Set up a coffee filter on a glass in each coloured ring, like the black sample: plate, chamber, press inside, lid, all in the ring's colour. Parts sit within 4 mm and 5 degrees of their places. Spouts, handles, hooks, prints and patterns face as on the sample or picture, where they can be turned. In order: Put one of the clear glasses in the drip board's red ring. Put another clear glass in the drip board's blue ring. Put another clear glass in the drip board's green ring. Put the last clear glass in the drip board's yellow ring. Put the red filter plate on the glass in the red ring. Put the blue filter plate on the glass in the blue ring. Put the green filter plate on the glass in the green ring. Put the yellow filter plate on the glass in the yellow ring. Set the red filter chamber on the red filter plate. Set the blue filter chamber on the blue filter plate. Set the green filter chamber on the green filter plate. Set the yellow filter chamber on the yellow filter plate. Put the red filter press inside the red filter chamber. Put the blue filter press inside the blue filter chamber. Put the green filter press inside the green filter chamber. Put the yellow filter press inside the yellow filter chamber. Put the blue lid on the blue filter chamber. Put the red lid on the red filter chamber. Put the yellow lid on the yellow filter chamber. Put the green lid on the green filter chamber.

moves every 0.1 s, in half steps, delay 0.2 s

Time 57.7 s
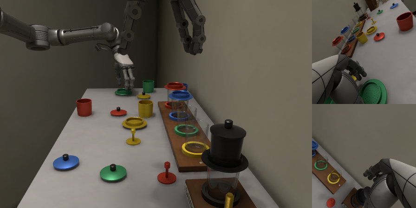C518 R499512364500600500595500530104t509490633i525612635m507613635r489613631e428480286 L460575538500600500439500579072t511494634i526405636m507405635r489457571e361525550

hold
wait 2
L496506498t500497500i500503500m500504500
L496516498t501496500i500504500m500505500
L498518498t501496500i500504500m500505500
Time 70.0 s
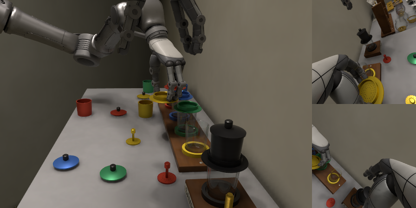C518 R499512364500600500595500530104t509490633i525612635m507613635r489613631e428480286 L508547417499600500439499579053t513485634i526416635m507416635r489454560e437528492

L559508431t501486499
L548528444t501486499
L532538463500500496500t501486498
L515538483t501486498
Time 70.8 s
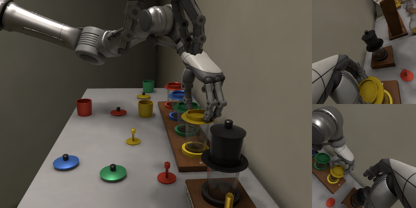C518 R499512364500600500595500530104t509490633i525612635m507613635r489613631e428480286 L525554397500600500439500579053t513485634i526416635m507416635r489454560e444524471

Lt501486498
L498502502t501486498
L498506504t501486498
L498510504t501486499
L498514502t501486499
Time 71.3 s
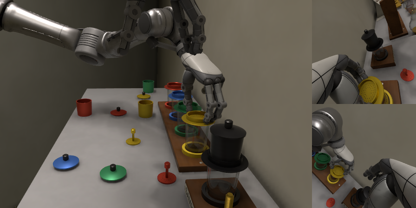C518 R499512364500600500595500530104t509490633i525612635m507613635r489613631e427480286 L525554397500600500439500579053t513485634i526416635m507416635r489454560e444525471

L498512500t501486498
L498508502t501486498
hold
hold
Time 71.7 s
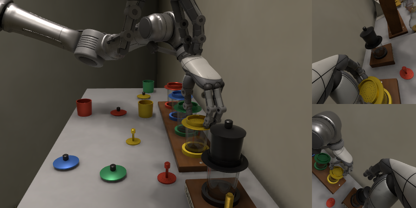C518 R499512364500600500595500530104t509490633i525612635m507613635r489613631e428480286 L525557398500600500439500579053t513485634i526416635m507416635r489454560e443526471

Lt501493500i500503500m500504500
L498500502500498500500t500501500i500501500m500501500
Li500499500m500499500
L496498502
L496486502t500500499i500498500m500498500
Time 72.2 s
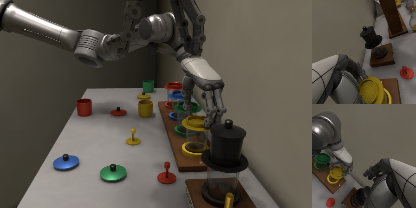C518 R499512364500600500595500530104t509490633i525612635m507613635r489613631e428480286 L526557398501600500438500579054t512486634i526416635m507416635r489454560e443526471

L492470504500502500500t500501500i500498500m500498500
L471460519500508500500t499505500i500495500m500495500r500500501
L448462538500516500500i500494500m500494500r500502505
L428470557500520502500t500502500r500501506
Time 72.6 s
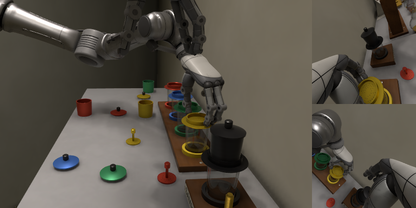C518 R500512364500600500595500530104t509490633i525612635m507613635r489613631e428480286 L524554398501600500439500579058t512487634i526413635m507413635r489454560e443525474

L415480568500522502500r500501506
L409490572500524502500r500501506
L409496572500524502500r500501505
L409498572500524502500
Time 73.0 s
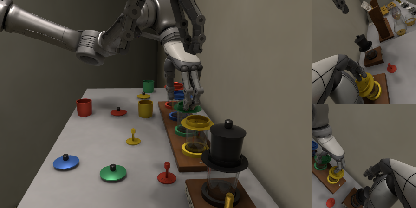C518 R499512364500600500595500530104t509490633i525612635m507613635r489613631e427480286 L509548410501600501451500587066t512491634i526408635m507408635r489455567e437529492

L409502570500524504500
L407506570500526504500
L407508572500526504500
L409508570500524502500
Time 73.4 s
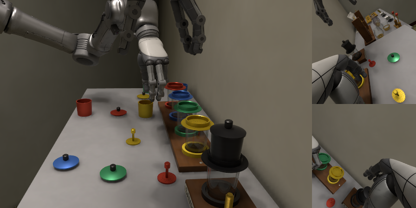C518 R499512364500600500595500530104t509490633i525612635m507613635r489613631e428480286 L492548423502600500465500594066t512490634i526408635m507408635r489456571e428532505

L409510570500524502500
L409514570500524504500
L409516570500524504500
L409518568500524502500
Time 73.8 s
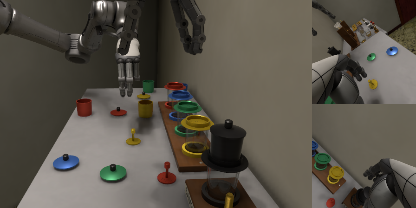C518 R499512364500600500595500530104t509490633i525612635m507613635r489613631e428480286 L471551440502600500485500599066t512490634i526408635m507408635r489456571e410533526

L409522568500524502500
L411526568500524504500e420494550
L413528568500524504500e418492546
L419536564500522502500e420492538
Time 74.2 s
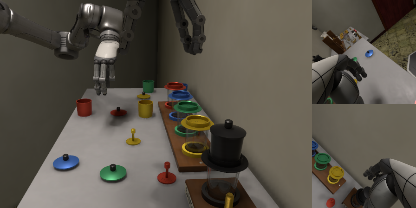C518 R499511364500600500595500530104t509490633i525612635m507613635r489613631e428480286 L452555455501600500502500600066t512490634i526408635m507408635r489456571e392531539

L426540555502522502500
L448540536502518502500
L471532519500510502500
L488518507500504502500
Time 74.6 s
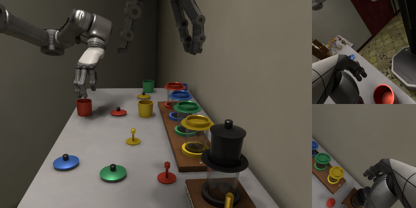C518 R499511364500600500595500530104t509490633i525612635m507613635r489613631e428480286 L436563468501600500518500598066t512490634i526408635m507408635r489456571e376529546

L496506502
hold
L496498498
L496500498t500498500i500502500m500502500
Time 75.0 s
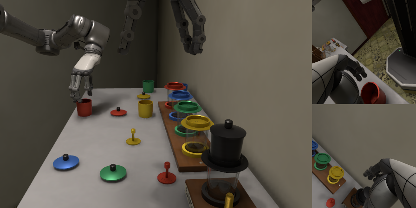C518 R500512364500600500595500530104t509490633i525612635m507613635r489613631e428480286 L434567470500600500521500598066t512490634i526408635m507408635r489456571e375530546

L498510500t501495500i500505500m500505500
L498524500t501495500i500505500
L498528500t501495500i500505500m500505500
L498526498t501496500i500505500m500505500
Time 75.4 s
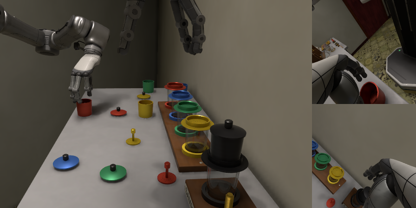C518 R499512364500600500595500530104t509490633i525612635m507613635r489613631e428480286 L434569470500600500521500598060t512487634i526411635m507411635r489456571e374531546

L498520498t501496500i500505500m500505500
L498512498t501496500i500505500m500505500
Lt500501500i500505500m499500500
L498500500t500499500i500501500m500501500
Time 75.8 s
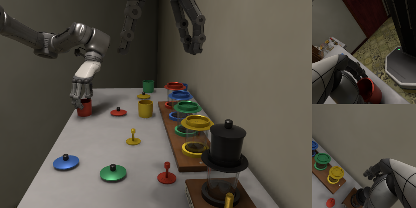C518 R499512364500600500595500530104t509490633i525612635m507613635r489613631e428480286 L434574470500600500521500598050t513483634i526417635m507416635r489456571e373534545

Lt500494499i499502499m500503499r500500499
Lt501487499i499503500m500505499r500500497
Lt501486498i499505499m500506498
Lt501487499r500500497
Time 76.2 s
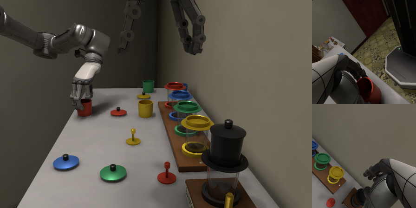C518 R499512364500600500595500530104t509490633i525612635m507613635r489613631e428480286 L434575470500600500521500598048t513482634i525418635m507418635r489456570e373534545

Lt501487498i500508499m500508498r500500497
Lt501487498r500500497
L498498496t501487498r500499497
Lt501487498i499507499r500499497
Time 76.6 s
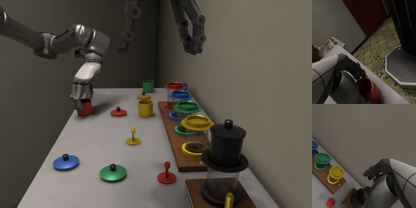C518 R499512364500600500595500530104t509490633i525612635m507613635r489613631e428480286 L434575470500600500521500598047t513482634i526419635m507418635r489456566e373534545

Lt501487498i499506499r500499497
Lt501486498r500499497
Lt501486498
Lt501486498r500499498
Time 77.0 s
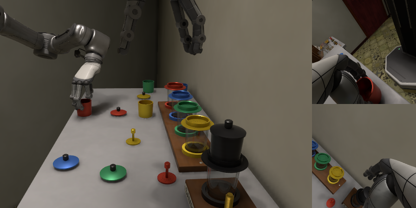C518 R499512364500600500595500530104t509490633i525612635m507613635r489613631e428480286 L434575469500600500521500598047t513482634i526419635m507418635r489455562e373534545

L498496498t501486498m499507499r500499499
L498488498t501486498
L508476500500498500500t501486498
L524464503500492500500t501487498
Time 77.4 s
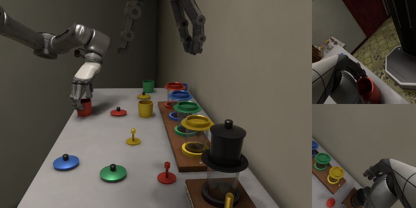C518 R499512364500600500595500530104t509490633i525612635m507613635r489613631e428480286 L434574469500600500521500598047t513482634i526419635m506418635r489454560e373533545

L548454508500486500500t501487498
L573448513502480500500t501486498
L589446514502478500500t500486498
L597448516500476498500t500486498
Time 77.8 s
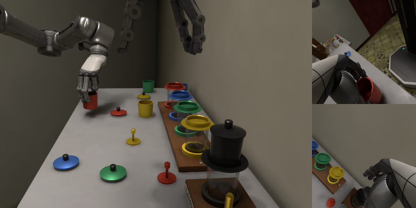C518 R499511364500600500595500530104t509490633i525612635m507613635r489613631e428480286 L444565471500600500512500599047t513482634i526419635m506418635r489453560e380530544

L597450516500476498500t500487498
L599452516500476498500t500487498
L601456516500476498500t500486498
L601458516500474498500t500486498
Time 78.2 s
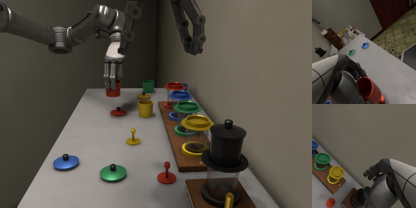C518 R499512364500600500595500530104t509490633i525612635m507613635r489613631e428480286 L465555475499600500494500600047t513482634i526419635m506418635r489453560e393526540

L601462516502474498500t500486498
L603464515502476498500t500487498
L605468515502476498500t500487498
L605472517502476498500t500486498
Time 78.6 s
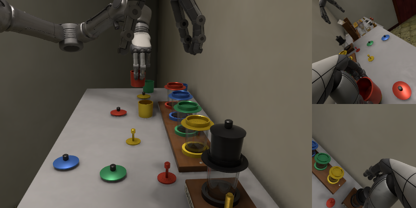C518 R499512364500600500595500530104t509490633i525612635m507613635r489613631e428480286 L488547479499600500476500597047t513482634i526419635m506418635r489453560e407522534

L601482516502476496500t500486498
L597492516502478496500t500486498m500506498
L575506513502482496500t500487498
L544518506502486498500t500487498
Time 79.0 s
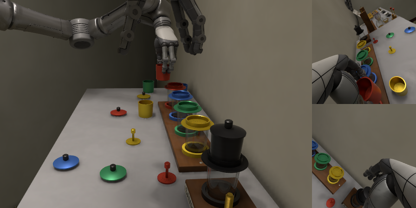C518 R500512364500600500595500530104t509490633i525612635m507613635r489613631e428480286 L507543482499600500461500592047t513482634i526419635m506418635r489453560e418518526

L518518503t500487498
L504510502t500486498
Lt500486498
Lt500487498
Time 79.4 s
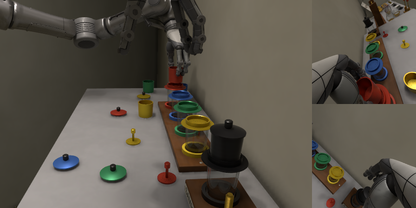C518 R500512364500600500595500530104t509490633i525612635m507613635r489613631e428480286 L516546484499600500454500589047t513482634i526419635m506418635r489453560e424517520

L496498498500498498500t499487498
Lt499487498
L498498498t499486498
L498502500t499486498
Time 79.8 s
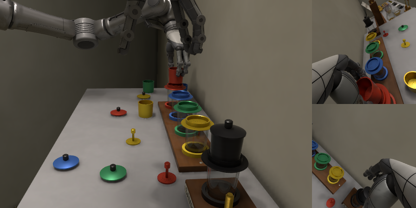C518 R499512364500600500595500530104t509490633i525612635m507613635r489613631e428480286 L516546483500600500454500589047t513482634i526419635m506418635r489453560e424518520

L496508500t499486498
L496512502t499487498
L496516500t499487498
L496514500t499486498
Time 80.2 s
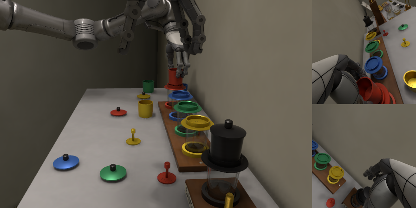C518 R499512364500600500595500530104t509490633i525612635m507613635r489613631e428480286 L516548484500600500454500589047t513482634i526419635m506418635r489453560e423519520

L498510498t499486498
L498504496t499486498
L496500494t499487498
Lt499486498
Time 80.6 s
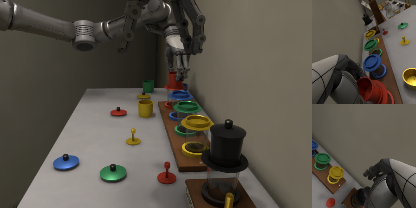C518 R499512364500600500595500530104t509490633i525612635m507613635r489613631e428480286 L516551484500600500453500589047t513482634i526419635m506418635r489453560e423520520

Lt499486498
Lt499486498m501506499
Lt499486498
Lt499486498m500506499
Lt499493499i500503499m500503499
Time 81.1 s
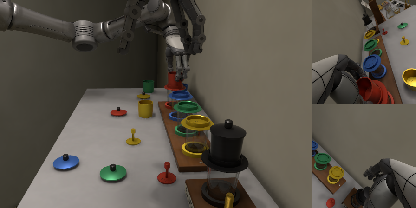C518 R499512364500600500595500530104t509490633i525612635m507613635r489613631e428480286 L516551484500600500454500589047t513482634i526419635m507418635r489453560e423520520

Lt500501500i499500500m499500500
L498498498500498500500i500499500
Lm500499500
L498490498t500501500i500499500m500499500
L498474498i500498500m500498500
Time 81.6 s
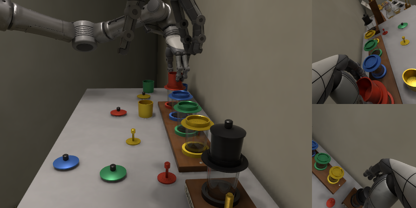C518 R499512364500600500595500530104t509490633i525612635m507613635r489613631e428480286 L516551483500600500453500588050t513484634i526418635m506417635r489453560e423520520

L498452504t499505500i500495500m500495500
L499436514502498498500t499507500i500491500m500492500r500502505
L504440536504494494500t499505500r500503507
L511462566506494492500m500496500r500502508
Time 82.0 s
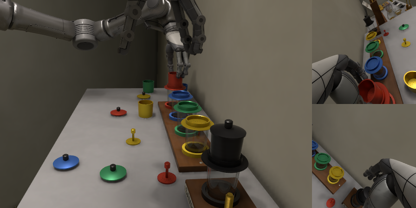C518 R500512364500600500595500530104t509490633i525612635m507613635r489613631e428480286 L516544484500600500453500588057t512487634i526414635m507413635r489454560e424516521

L516492587506494494500r500501506
L520514599506492494500
L521532601506492492500r500500502
L518544597506492490500
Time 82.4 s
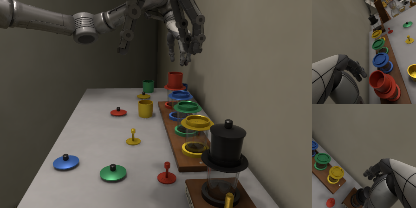C518 R499511364500600500595500530104t509490633i525612635m507613635r489613631e428480286 L519539499505600504449499586066t512491634i526408635m507408635r489456570e423511524

L516554593506492490500r500500501
L516562589508492490500
L516568581508492492500
L513574569508492492500
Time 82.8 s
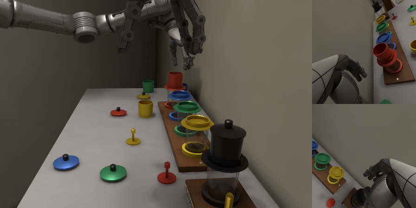C518 R499511364500600500595500530104t509490633i525612635m507613635r489613631e428480286 L524549521511599507444500583066t512491634i526408635m507408635r489456571e423512523

L508568552508494492500
L503554528506496494500
L498530508504498496500
L496512500
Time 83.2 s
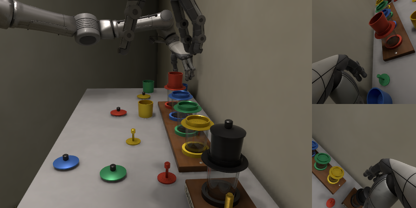C518 R500512364500600500595500530104t509490633i525612635m507613635r489613631e428480286 L527564535515598511440500580066t512491634i526408635m507408635r489456571e426514519

hold
hold
hold
L496496496
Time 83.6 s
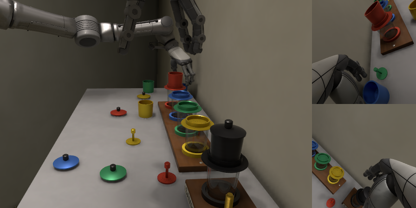C518 R499512364500600500595500530104t509490633i525612635m507613635r489613631e428480286 L528567536517598513439500580066t512491634i526408635m507408635r489456571e426515519

hold
L494494494
hold
hold
hold
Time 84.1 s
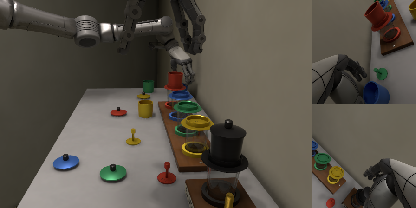C518 R499512364500600500595500530104t509490633i525612635m507613635r489613631e428480286 L527567535516598513439500579066t512491634i526408635m507408635r489456571e425516520

L496510498t501496500i500504500m500503500
L496522498t501495500i500506500m500505500
L496528496t501495500m500505500
L496526496t501496500i500505500m500505500
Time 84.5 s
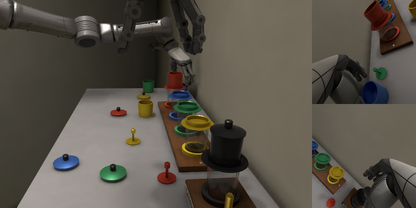C518 R499512364500600500595500530104t509490633i525612635m507613635r489613631e428480286 L528570536517598513439500580060t512488634i526411635m507411635r489456571e425516519

L494518498t501496500i500505500m500505500
L494508496t501496500i500505500m500505500
L496502496t501496500i500505500m500505500
Lt500501500i500499500m500505500
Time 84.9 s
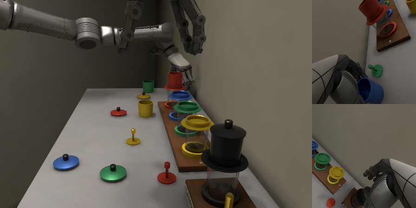C518 R500512364500600500595500530104t509490633i525612635m507613635r489613631e428480286 L527574536517598513439500579050t513483634i526417635m507417635r489456571e426518518

Lt500498500i500501500m500501500
Lt500492499i499503500m500502499r500500498
Lt501486498i499506499m500504498r500500497
Lt501486498m500505498r500500497
L494496496t501486498i500507499m500507499r500500497
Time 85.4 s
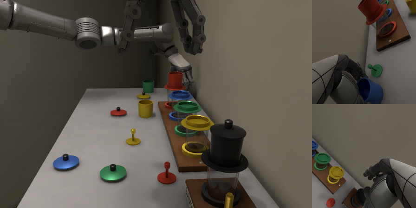C518 R499512364500600500595500530104t509490633i525612635m507613635r489613631e428480286 L528575536517598513439500580048t513483634i525418635m507419635r489456570e427517517

L494490496t501487498r500500497
L494480496t501487498r500500497
L496462494t501487498i499507499r500499497
L496444490t501487498r500499497
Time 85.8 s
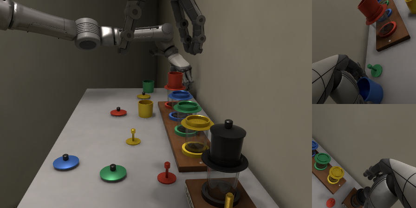C518 R500512364500600500595500530104t509490633i525612635m507613635r489613631e428480286 L527574535516598513439500580047t513482634i526419635m507419635r489456566e426517518

L493422480t501487498r500499497
L490406466t501487498r500499497e485478525
L490402452t501487498e487476523
L491408438t500487498r500499498
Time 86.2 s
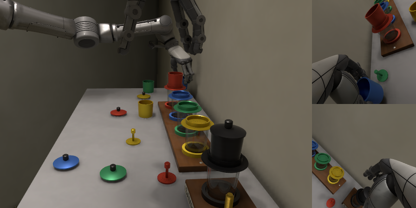C518 R500512364500600500595500530104t509490633i525612635m507613635r489613631e428480286 L527561533517598513439500579047t513482634i526419635m507419635r489455562e422515524

L491418424t500487498r500499499
L490426416t500487498
L488436408t500487498
L488444404t500487498
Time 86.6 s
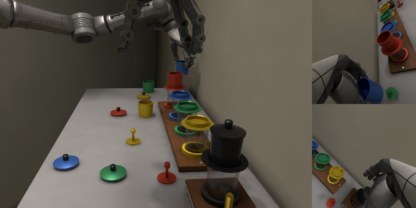C518 R499511364500600500595500530104t509490633i525612635m507613635r489613631e428480286 L526544521517598513439500579047t513482634i526419635m507419635r489454560e420512527

L488454400t500487498
L487462396t500487498
L485472395t500487498
L485482393t500487498
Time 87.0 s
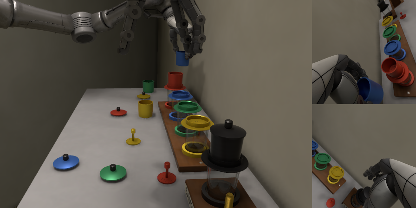C518 R499512364500600500595500530104t509490633i525612635m507613635r489613631e428480286 L523532499517598513439500579047t513482634i526419635m507419635r489454560e421512525

L487492392t500487498
L487502392t500487498
L487518396t500487498
L488536402t500487498
